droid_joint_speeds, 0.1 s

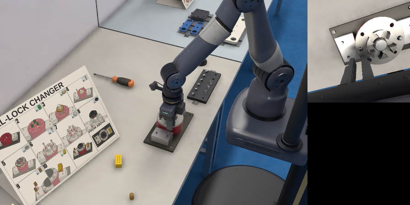R joints -40 32 104 0 44 41, 349 248 77, 0 0 -100, -1 -100 0, 15. Torso joints 535. Base. Camera 5 1190 1069, 30 -69 -66, -91 -40 0

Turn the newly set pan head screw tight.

[-0.08, 0.01, -0.01, 0.00, 0.00, 0.09, 0.86, 0.000, 0.000, 0.000, 0.00]
